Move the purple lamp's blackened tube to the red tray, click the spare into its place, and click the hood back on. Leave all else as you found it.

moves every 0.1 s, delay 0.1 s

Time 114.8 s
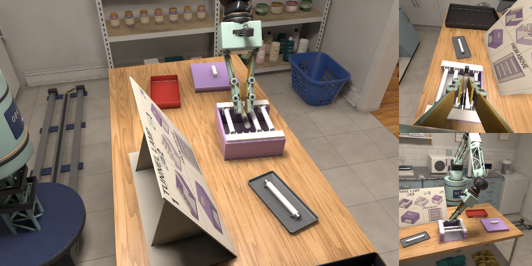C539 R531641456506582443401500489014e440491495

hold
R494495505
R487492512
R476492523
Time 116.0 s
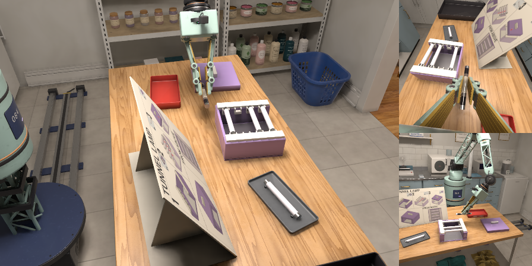C539 R498644487508581442401502488014e426479517

R459510538
R459510538
R460510538
R460512539
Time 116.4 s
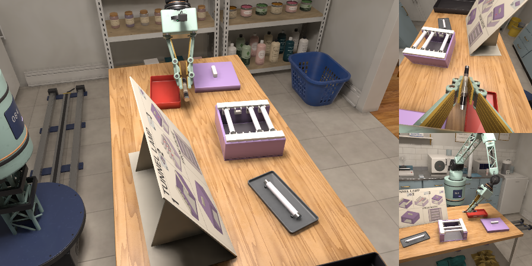C539 R482647503508581442401502488014e420477529

R461513538
R463516535
R468519530
R479525520
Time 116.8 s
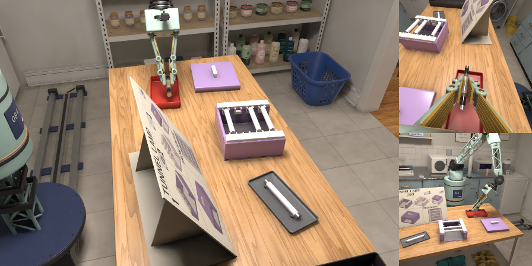C539 R467653517508581442401502489014e415479542

R491528510
R498525502
R500518500
R500508500
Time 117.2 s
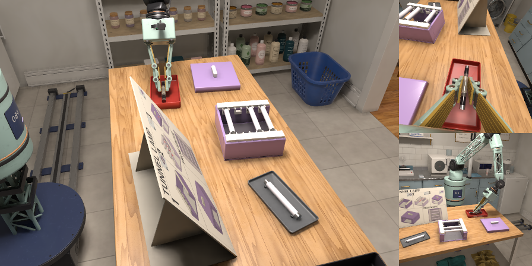C539 R464663519506581442401500490014e420486546

R500503501
hold
hold
R500501500500500500517
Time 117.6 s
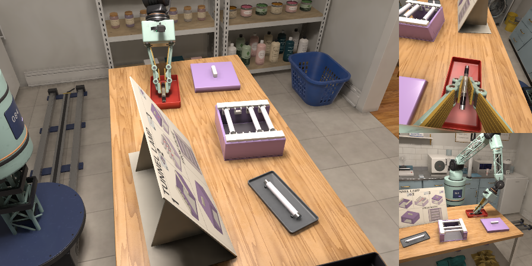C539 R464664520506581442401500489014e420486546

hold
hold
hold
R500497500
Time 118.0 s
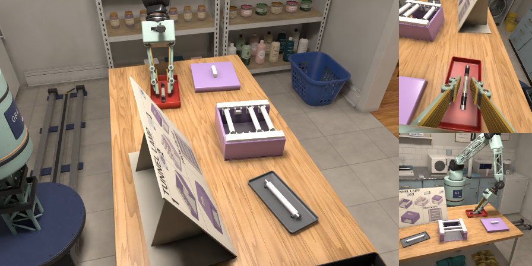C539 R464664520506581442401500489032e420486546

R500489500
R501478499
R504469493
R510466486500499500506
